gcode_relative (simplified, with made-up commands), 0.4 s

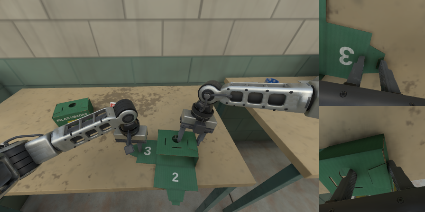R 413 -78 75, -16 18 -97, -3 -98 -17, 61. L 395 133 18, 0 -2 -100, -2 100 -2, 29. Base. Camera 124 8 490, 76 7 -65, 9 -100 0

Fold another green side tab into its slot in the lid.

T1 G91 G1 X0.2 Y0.0 Z0.6 A0.0 B0.0 C0.0 S51.3
T2 G91 G1 X-0.2 Y-0.5 Z-0.7 A-1.0 B0.0 C0.0 S28.8
